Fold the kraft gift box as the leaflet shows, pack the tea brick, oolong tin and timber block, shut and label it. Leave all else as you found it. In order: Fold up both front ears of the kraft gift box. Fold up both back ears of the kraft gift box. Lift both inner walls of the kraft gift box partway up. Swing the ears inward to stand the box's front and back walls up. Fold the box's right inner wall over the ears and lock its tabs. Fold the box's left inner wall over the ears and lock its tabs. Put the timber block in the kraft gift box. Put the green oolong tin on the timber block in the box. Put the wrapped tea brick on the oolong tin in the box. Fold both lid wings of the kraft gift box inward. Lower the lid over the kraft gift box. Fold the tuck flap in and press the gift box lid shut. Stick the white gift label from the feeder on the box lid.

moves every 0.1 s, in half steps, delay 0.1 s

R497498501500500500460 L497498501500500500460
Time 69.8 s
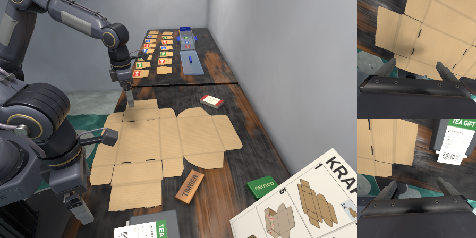C538 R446601308500600500538500407110e379501305 L448600411500600499538499408110e378515433

R497492526500500500460 L482492519500500500460
R495482564501500498460 L457482548501500498460
R494474590 L441476568501500496460
R495474594501500496460 L436474570501500498460
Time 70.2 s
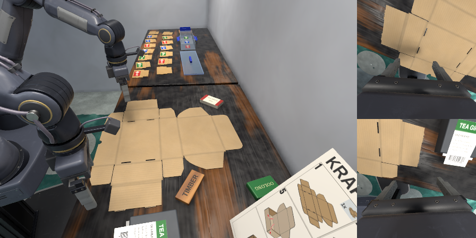C538 R446597320501600500538500407093e378500305 L441597420501600500539499408073e370509439

R496476592501500496460 L438476569501500498472
R496476592501500498466 L438476569
R495476594501500498500 L438476571503500499500
R494476596 L438476571
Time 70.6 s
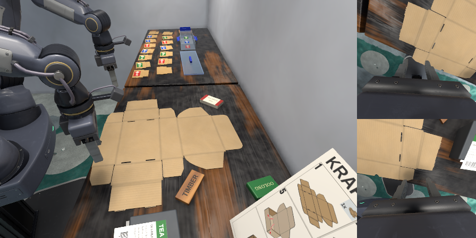C538 R445592340503600500538499407045e381500307 L428592435503600501538500408045e355503446

R494474592503500499500 L437476566501502498500
R496474592503500497500 L436474568
R495476594 L438474571501500498500
R496476592501498498500 L441476568
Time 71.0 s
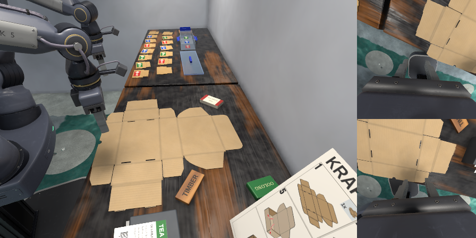C538 R444587361504600501538500407045e387501311 L414587450505600501538499407045e339500452

R496482567501498498500 L455484547503500499500
R498492529 L477492521
hold
hold
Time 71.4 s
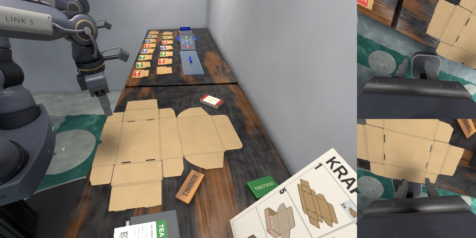C538 R444585370505600502538500408045e391501314 L409585456505600502538500407045e332499453

R498498499
hold
hold
R496498499 L498498499
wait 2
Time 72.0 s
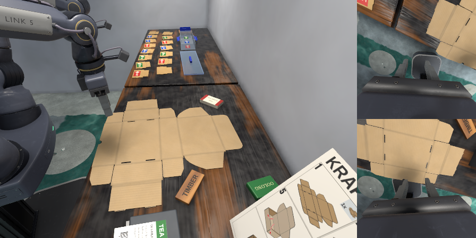C538 R444585370505600502538500408045e390501314 L409585456505600502538500407045e332499453

R498498499
hold
B500500498
B501499488
B504498472
L499498497 B506497456
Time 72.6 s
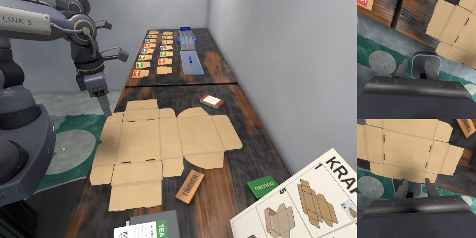C538 R444585367505600502536500407045e389501312 L411585454505600502535500406045e336499452

B507495444
B507495439
B507496444
B506497455
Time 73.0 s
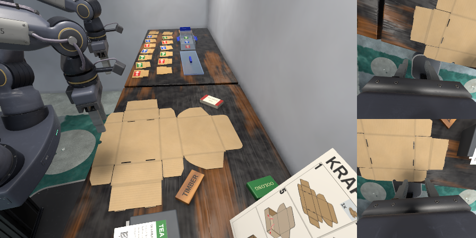C538 R445585346505600501520500402045e381501301 L427585438505600501519500402045e353499449

B504497470
hold
hold
hold
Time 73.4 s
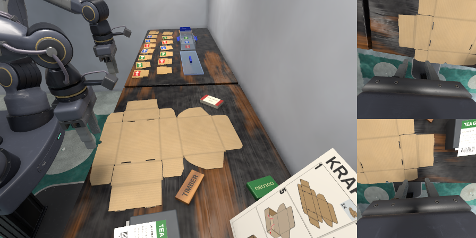C538 R445585338505600501513500401045e378501298 L433585430505600501512500401045e358499447

hold
hold
hold
hold
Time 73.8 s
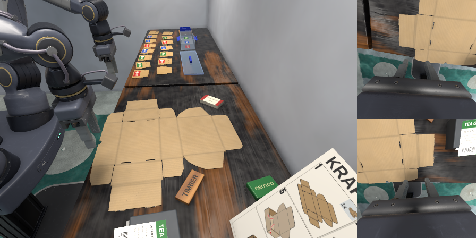C538 R445585338505600500513500401045e378501298 L433585431506600501512500401045e358499447

R498504499 L498504499
R498514499e502516501 L498514499e500516500
R498530499e500534500 L497530501e500534500
R497542501e500544500 L497542501e500544500
R497550501e504544501 L498550499e504544500
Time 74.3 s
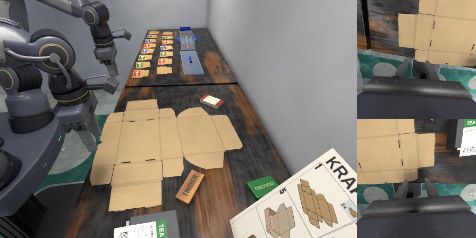C538 R445590338505600500513500401045e379507298 L433590431506600501512500401045e359505447

R498548499e504542501 L498548499e504542500
R498540499e502540501 L498540499e503540499
R498540499e500542500 L498540499e502540501
R498538499e500540500 L498538499e500540500
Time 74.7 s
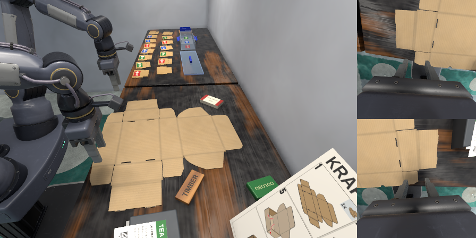C538 R444600338505600500513500401045e379516299 L433600431505600501512500401045e359514447

R498536499e500540500 L498538499e500540500
R498538499e500542500 L498540499e500540500
R498538499e500542500 L497538501e500542500
R498530499e498542499 L498530499e497542501
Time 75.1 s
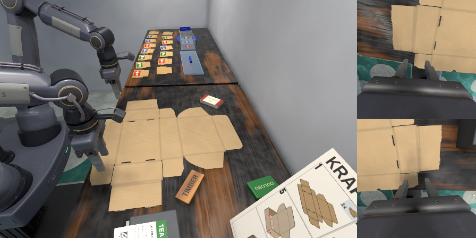C538 R444609338505600500513500401045e379525299 L433610431506600501512500401045e359523447

R497516501e498530499 L500514500e497530501
hold
hold
R500500500 L498500499
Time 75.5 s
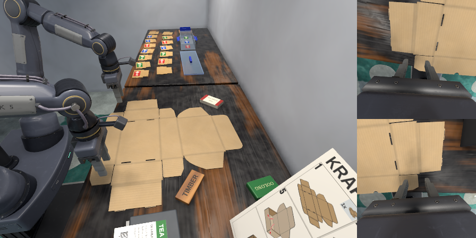C538 R444612338505600500513500401045e378529298 L433612431506600501512500401045e358527447

hold
hold
R483516500505500504500 L482518496493500502500
R460546500514500509500 L460546492483502506500
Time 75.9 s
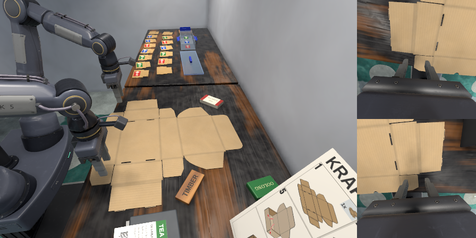C538 R444613338505600501513500401045e378529298 L433613430506600500512499401045e358527448

R455568500515502510500 L457568490483502506500
R471580502511502506500 L473580492490500505500
R486566503506500502500 L488566493
R493538506 L496536492
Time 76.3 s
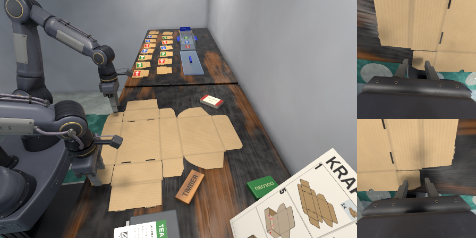C538 R437628338499599510512510401045e381530297 L426628429501599490512490401045e361528449

R495512513 L497512484
R495502524 L501502475
R496498522 L502500477
R498496512 L500496487
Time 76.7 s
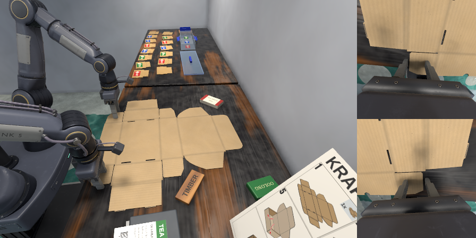C538 R436631341499600510512510401046e383530298 L426631425501600491512491401046e363528448

R498486512 L500486489
R497470514 L500470489
R496456522 L501456481
R495446530 L503448469
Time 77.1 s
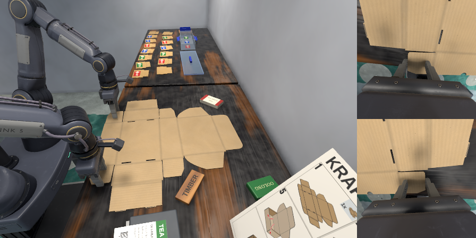C538 R436627342499600509512509401047e380529298 L426627425501600492512492401047e361528448

R498464512508500501500 L500466487490502498500
R501498475516500502500 L497498525482502497500
R505528459523500502500 L494528540477500498500
R501544475526500503500 L495544524474500497500
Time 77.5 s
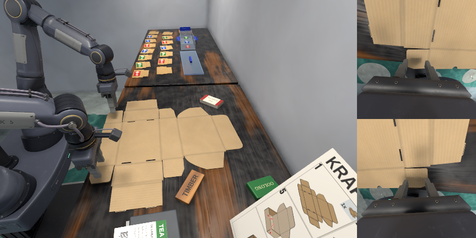C538 R436623340498599516511516402045e377529296 L426623426502599484512484402045e358528450

R497536501525500503500 L499536497476500495500
R497516520523500502500 L501516481478500496500
R495486524523500502500 L500486477478500496500
R497462520525500503500 L501462481475500497500
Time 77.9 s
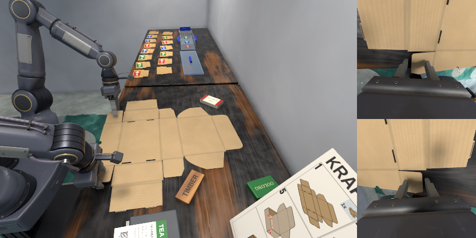C538 R436629342496594534511534407045e379531294 L426629426504594467511466406045e359529452

R496448522525500503500 L500448477475500497500
R495448530521500501500 L501448468479500499500
R492458544515500501500 L504460455485500499500
R491474559 L507474441
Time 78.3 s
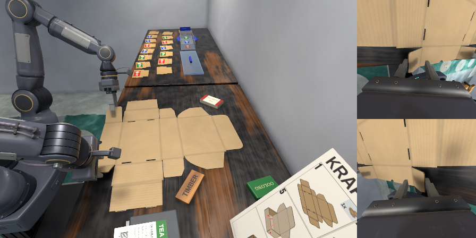C538 R436618347495587548510549413045e375530293 L427619420506587452511451413045e356528452

R490490567 L506490432
R490502573 L506502427
R489518569 L506518432
R491532559 L506532443
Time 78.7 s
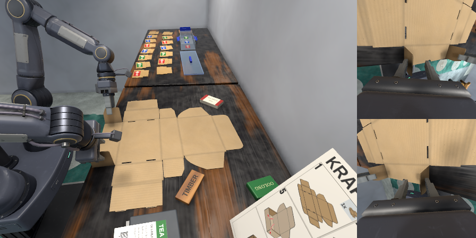C538 R434617362494587549510550414045e380530296 L429617405506587451510450414045e360528450

R494540540 L503540458
R495542524 L501542475
R497530509 L499530487
R497512503
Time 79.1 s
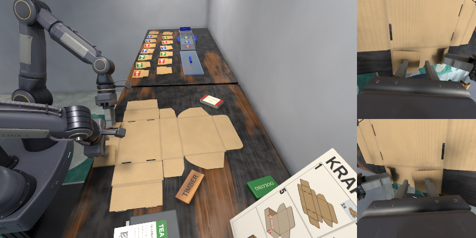C538 R433626370494587549510550414045e387532298 L430626397506587451510450414045e367530449

R497504501
hold
hold
R498478499492500499500 L499478497508500501500
R501438496477500498500 L501438496523500502500
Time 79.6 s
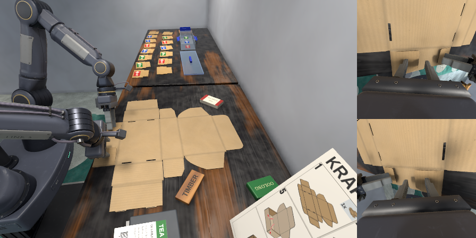C538 R433626370494587548510549413045e386531299 L430626397506588452511452413045e366529448

R510416489469500497500 L508416507531500503500
R521422482467500496500 L518422520531500503500
R548452475474500497500 L542452537525500503500
R574490468486500497500 L565492550516500502500
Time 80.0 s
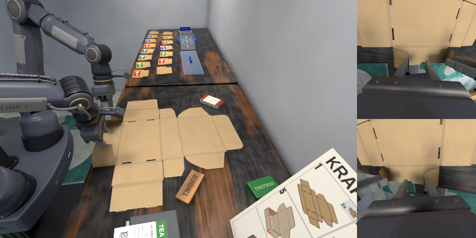C538 R437610367497596528511528405045e383529303 L433610400504596471511471405045e364528444

R590516463492500499500 L579516557510500502500
R594522460492500499500 L580522560508500501500
R594520460492500499500 L581522562508500501500
R589520461492500497500 L579520557506500500500
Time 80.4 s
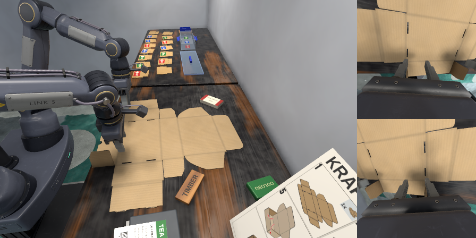C538 R457613359497598521511521403045e397535306 L450613412502598479511479403045e378532442

R594520460492500497500 L580520560509500499500
R591520461492500499500 L580520560509500499500
R590520463492500499500 L581520558508500501500
R593522462492500497500 L583522558508498501500
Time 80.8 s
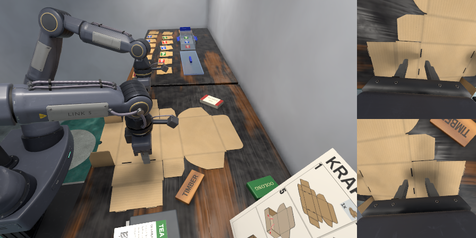C538 R477617350497599515512515402045e411544310 L468618425501599485511485402045e394542441

R578538469492500497500 L567538548507500498500
R550562480494500498500 L544562531505500498500
R526560493 L522558515
R508534503 L507532498
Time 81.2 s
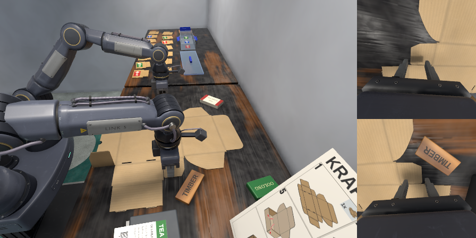C538 R492628344498599510512511401045e421554313 L481629434501599489512489401045e405552441

R497510514 L501512485
R495500526 L501502475
R495498524 L501500475
R497496509 L501496485
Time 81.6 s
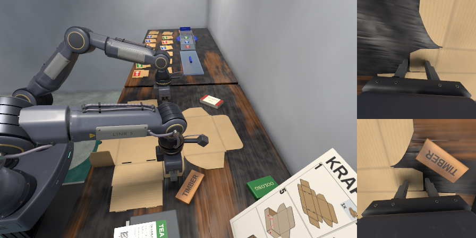C538 R492631348499599510512510401046e421554315 L482631432501600490512490401046e405552440

R497484509 L500486487
R495468513 L499470485
R494454521e497496503 L499454478
R493448531 L499446468
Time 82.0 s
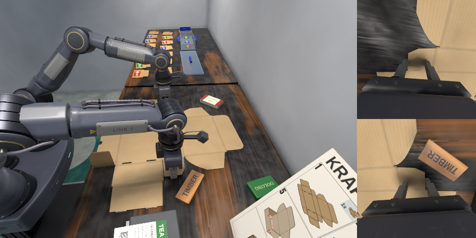C538 R492627348499600509511509401046e420553316 L482627431501600491512491401046e405551439

R495466513508500501500 L499464485492502499500
R500496477516500502500 L494498523484502498500
R505528459523500502500 L494528540477500498500
R501542475527500502500 L495542526474498497500
